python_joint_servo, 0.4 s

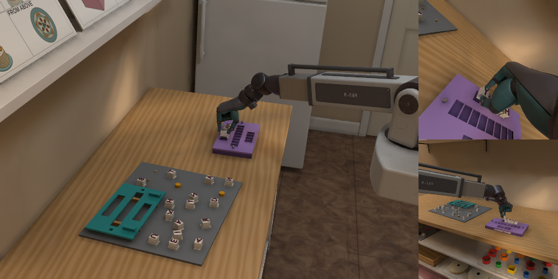R joints 24 76 105 31 -44 -49, 689 -193 864, 7 2 -100, 99 15 7, 2, tips 15 30 122, 16 63 122, 7 32 69, -8 29 65, -17 31 57. Torso joints 699. Base. Camera 109 1528 1753, 31 -83 -46, -93 -37 5
arm.servo_j([0.416, 1.322, 0.105, 0.546, -0.769, -0.852])
arm.gripper.move(0.002)
arm.move_thumb(0.015, 0.030, 0.122)
arm.move_index(0.016, 0.063, 0.122)
arm.move_middle(0.007, 0.032, 0.069)
arm.move_ring(-0.008, 0.029, 0.065)
arm.move_little(-0.017, 0.031, 0.057)
torso.move(0.699)
base.move(0.000, 0.000, 0.000)

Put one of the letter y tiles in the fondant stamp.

arm.servo_j([0.415, 1.296, 0.109, 0.556, -0.748, -0.868])
arm.gripper.move(0.000)
arm.move_thumb(0.016, 0.040, 0.119)
arm.move_index(0.017, 0.056, 0.121)
arm.move_middle(0.007, 0.032, 0.070)
arm.move_ring(-0.008, 0.029, 0.064)
arm.move_little(-0.016, 0.031, 0.057)
